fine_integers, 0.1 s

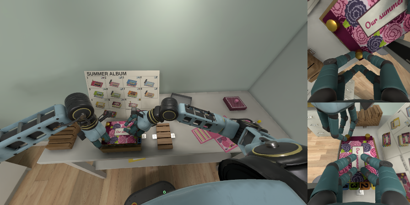R 397 -7 101, 25 73 -64, 95 -32 0, 8, tips 18 -12 131, 19 12 131, -19 12 131, -19 -11 131. L 385 126 88, -5 8 -100, -82 -57 0, 11, tips 19 13 130, 19 -13 130, -19 -3 130, -19 6 130. Base. Head -20 49. Camera 124 -28 566, 62 -23 -75, -34 -94 0
39742,-742,10075,-20045,-14356,-9481,768,1809,-1206,13138,1857,1182,13082,-1857,1163,13104,-1857,-1148,13119,38494,12607,8801,-27436,14333,1232,1050,1852,1349,12996,1857,-1321,13013,-1857,-331,13034,-1857,580,12991,0,0,0,-3500,8496

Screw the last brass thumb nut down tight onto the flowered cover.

39838,-652,9487,-20074,-14360,-9439,744,1811,-1199,13140,1857,1202,13084,-1857,935,13014,-1857,-903,13077,38722,12722,8765,-26598,15752,1210,0,1740,-1366,11483,2357,2878,9614,-1857,3541,9495,-1857,-3210,9673,7,-1,1,-3498,8495
